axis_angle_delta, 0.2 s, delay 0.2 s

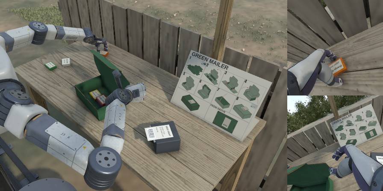R 572 -155 197, 31 79 -53, 93 -37 0, 32, tips 15 23 125, 23 70 125, 6 70 125, -10 40 66, -21 38 59. L 761 480 20, 8 4 -100, -87 -49 -9, 75, tips 15 -2 124, 24 -92 126, 6 -92 125, -10 -40 66, -21 -39 59. Base. Camera 28 -958 956, 46 61 -64, 80 -61 -1

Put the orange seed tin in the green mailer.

right position: 0.0 0.0 0.0; thumb: 0.0 0.0 0.0; index: 0.0 0.0 0.0; middle: 0.0 0.1 0.0; ring: 0.0 0.0 0.0; little: 0.0 0.0 0.0
left position: 0.0 0.0 0.0; rotation: 0.91 0.15 -0.39 0.1; gripper: 5.1; thumb: 0.0 -1.2 0.0; index: 0.0 1.1 0.0; middle: 0.0 1.2 0.0; ring: 0.0 0.0 0.0; little: 0.0 0.0 0.0
